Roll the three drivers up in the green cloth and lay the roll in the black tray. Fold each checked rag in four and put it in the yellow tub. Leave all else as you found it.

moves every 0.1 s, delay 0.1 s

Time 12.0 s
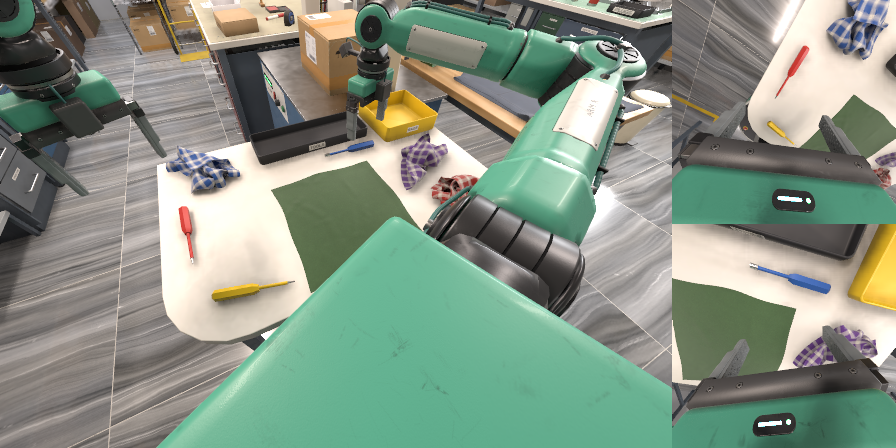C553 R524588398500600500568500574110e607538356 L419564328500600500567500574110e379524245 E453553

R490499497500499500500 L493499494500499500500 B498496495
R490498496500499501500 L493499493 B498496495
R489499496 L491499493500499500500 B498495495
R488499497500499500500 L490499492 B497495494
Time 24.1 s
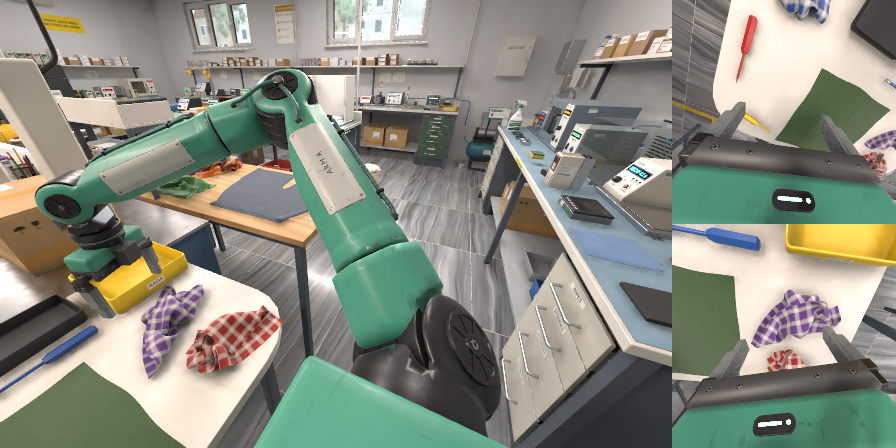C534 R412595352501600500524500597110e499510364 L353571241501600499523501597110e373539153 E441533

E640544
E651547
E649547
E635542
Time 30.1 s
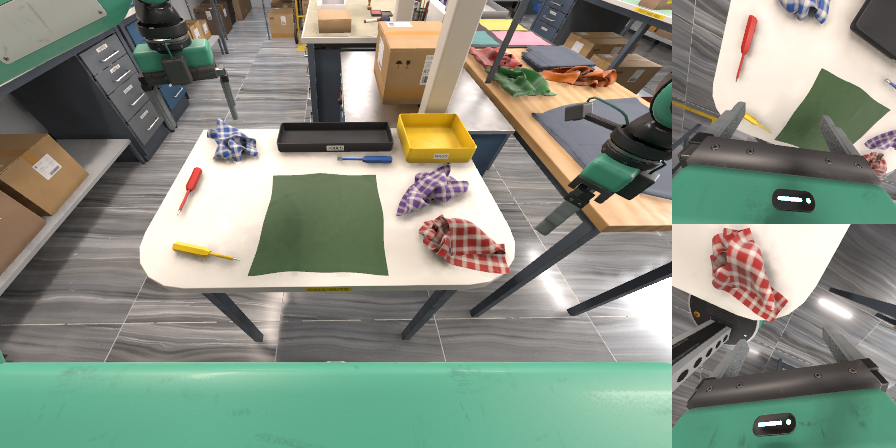C553 R603584322494600498580506560110e664557256 L439564369500600499596501530110e373532307 E500552

R488495500501493497500e496499517
R490495501501494498500
R492496500501496498500
R493497500501497498500
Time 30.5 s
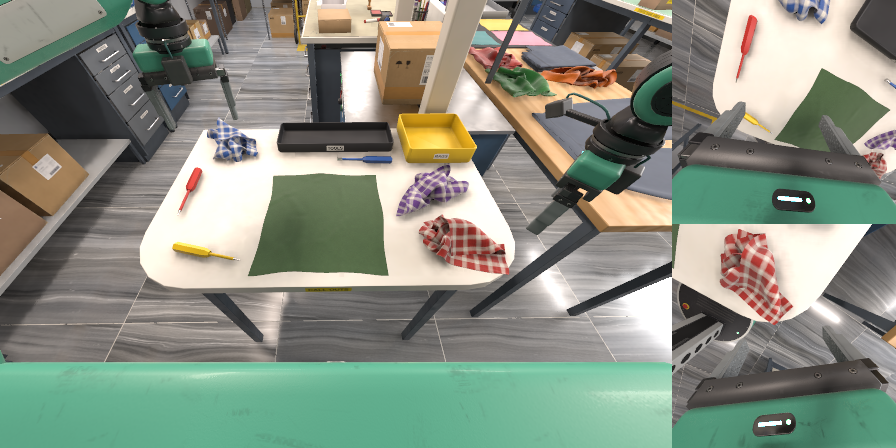C553 R599583323498600499574502567110e663557261 L439564369500600499596501530110e373532307 E500552

R495497500501497499500
R497498499501498499500
R498498499e500497502
hold
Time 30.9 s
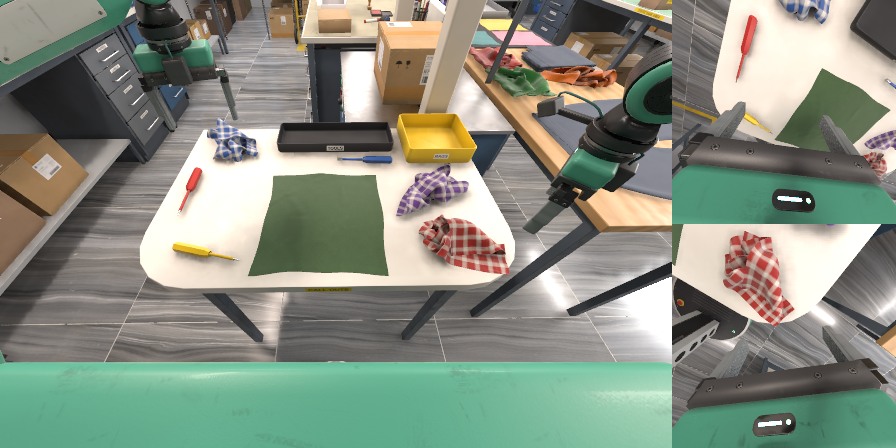C553 R597582323500600500571500570110e662557263 L439565369500600499596501530110e373531307 E500552

hold
hold
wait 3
R499499498
hold
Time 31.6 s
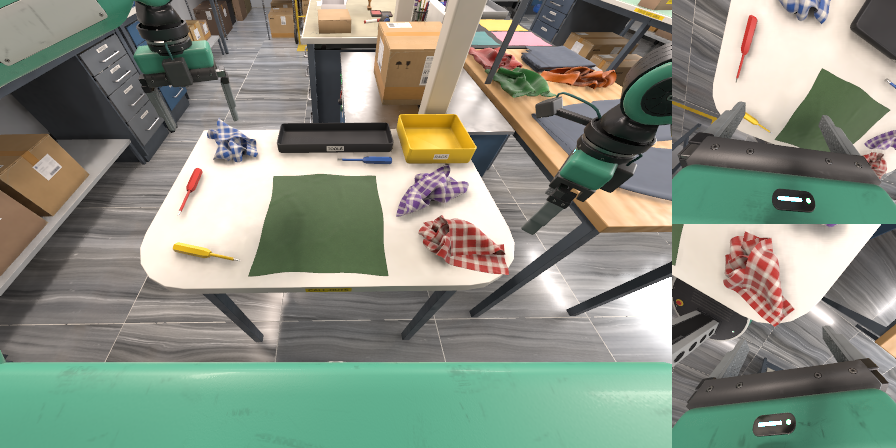C553 R597583323500600500572500570110e662556263 L439565369500600499596501530110e373532307 E500552

R500498498
hold
hold
R498500501500499500497 L499500498500501500497
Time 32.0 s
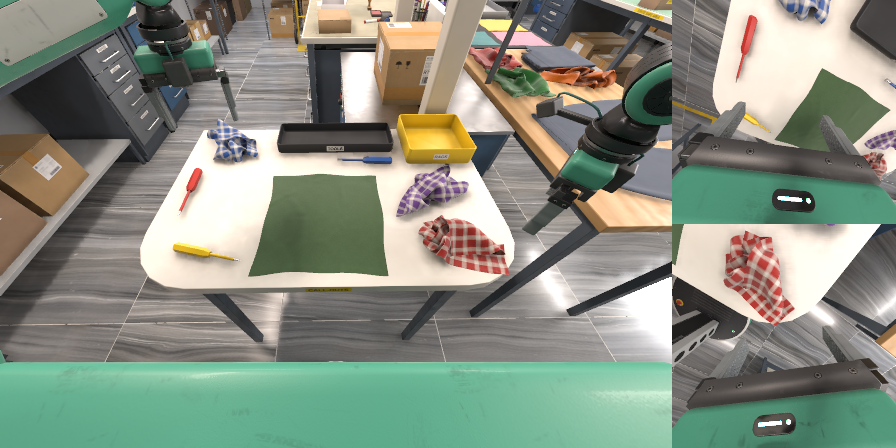C553 R597582323500600500571500570110e662556263 L439565369500600499596501530110e373532307 E500552

R497500503500499500495 L498500497500502500495
R495500506500499500497 L497501495500504500497
R493499509500498500496 L496502492500506500496
R491500513500497500500 L495503490500508500500
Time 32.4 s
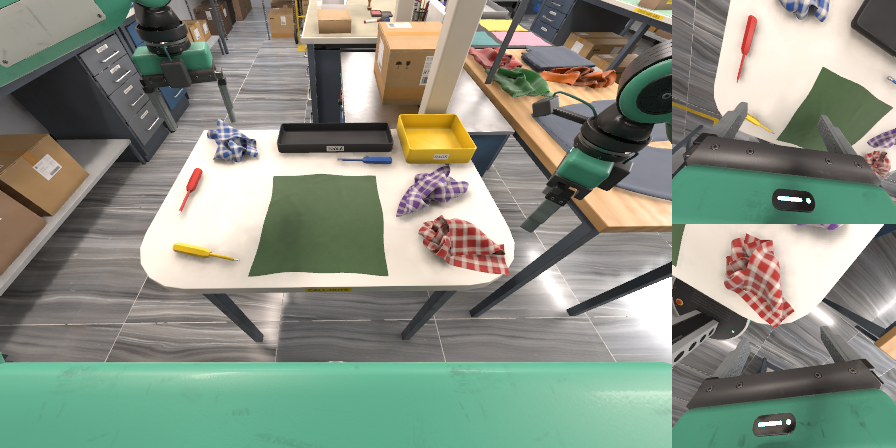C553 R595583326500600500570500571101e661557267 L438566367499600499597501524101e371533305 E500552

R489500516500496500497 L494504489500509500497
R487501518500496500500 L493505488500511500500
R485501520500495500497 L493505486500512500497
R484501522500495500500e488496526 L492505485500514500500
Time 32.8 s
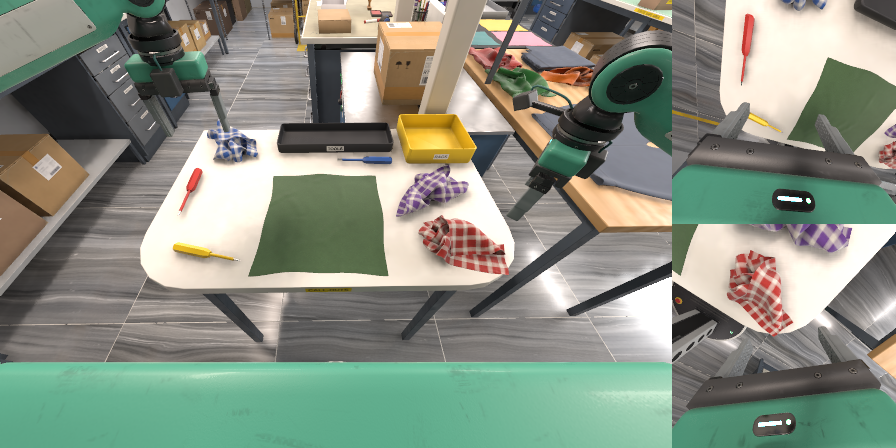C553 R591583333500600500566500575095e657559277 L435568363499600499599501511095e367535302 E500552

R483500524500495500497e488492526 L492506483500515500497
R483500526501494500500e486488526 L491507482500516500500
R481501528501494500497e484492528 L490508482500517500497
R481501529501494500500 L490507482500518499500
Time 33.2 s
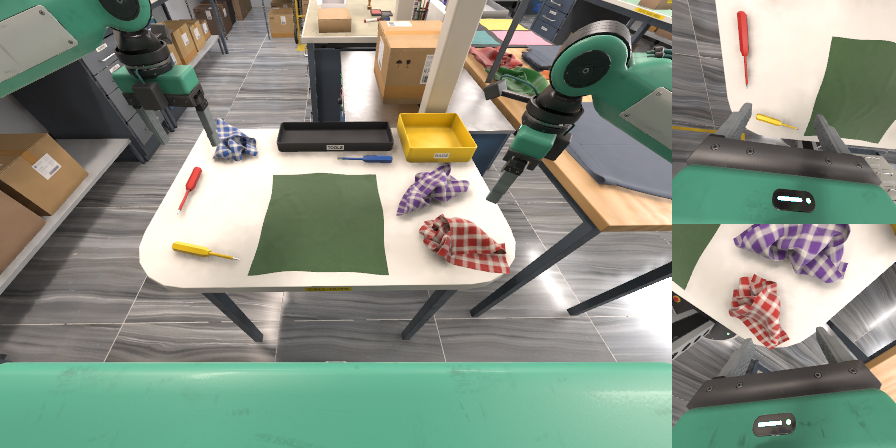C553 R584583344500600499560501580089e651555288 L432570356499600499599501488089e362537296 E500552

R480503529500493500497 L490510481500518500497
R480502530500493500500e480493528 L491508481500518500500
R480503530501493500497e479488525 L491508481500519500497
R480501530501493500500 L491509481500519500500
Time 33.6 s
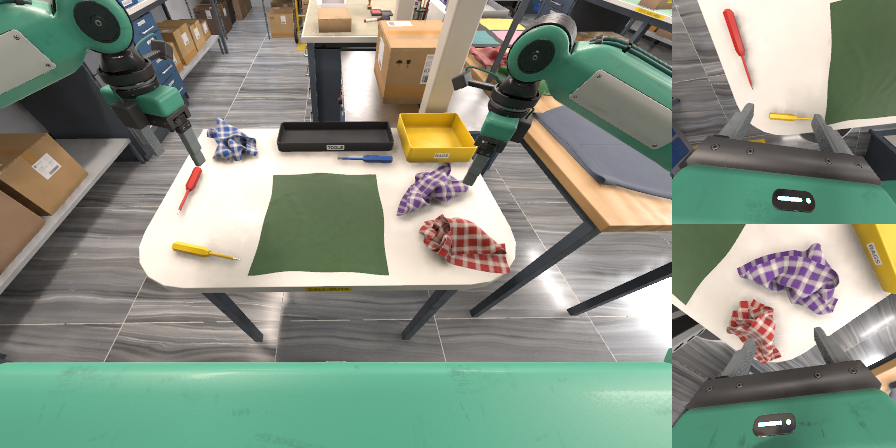C553 R575585357500600499551501586083e643552299 L428574349500600500592500462083e357541289 E500552

R480502529501493500497 L491510481500519500497
R481503529501493500500 L492509482500519500500
R481503528500493500497 L492509483500519500497
R482503527500493500500 L493509483500518500500
